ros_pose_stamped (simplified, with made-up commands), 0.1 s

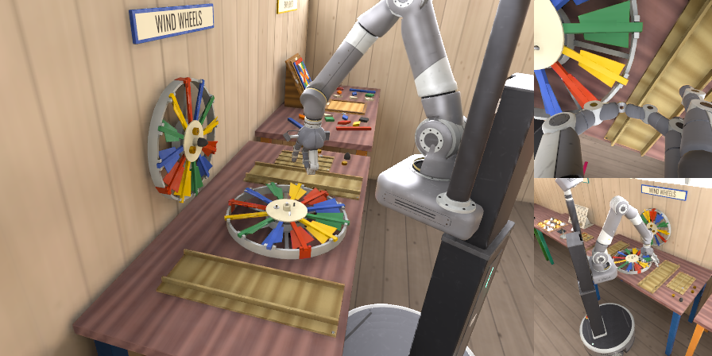R 484 58 915, 4 -1 -100, 81 -59 4, 9, tips 0 -19 158, 30 100 174, 0 14 160, -30 101 173. Base. Camera -291 1059 1520, 63 -63 -46, -70 -71 2
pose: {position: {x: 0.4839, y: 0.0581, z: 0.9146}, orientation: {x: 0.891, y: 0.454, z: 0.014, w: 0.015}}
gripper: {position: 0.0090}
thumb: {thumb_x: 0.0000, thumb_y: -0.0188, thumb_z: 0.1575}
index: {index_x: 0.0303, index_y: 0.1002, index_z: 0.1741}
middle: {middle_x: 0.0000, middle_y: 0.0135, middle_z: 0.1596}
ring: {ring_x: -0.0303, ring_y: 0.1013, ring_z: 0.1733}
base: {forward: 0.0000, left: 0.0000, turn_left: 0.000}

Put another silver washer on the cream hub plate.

pose: {position: {x: 0.4605, y: 0.1067, z: 0.9145}, orientation: {x: 0.859, y: 0.511, z: 0.015, w: 0.014}}
gripper: {position: 0.0000}
thumb: {thumb_x: 0.0000, thumb_y: -0.0163, thumb_z: 0.1564}
index: {index_x: 0.0303, index_y: 0.1001, index_z: 0.1742}
middle: {middle_x: 0.0000, middle_y: 0.0103, middle_z: 0.1577}
ring: {ring_x: -0.0303, ring_y: 0.1009, ring_z: 0.1734}
base: {forward: -0.0001, left: 0.0000, turn_left: 0.000}
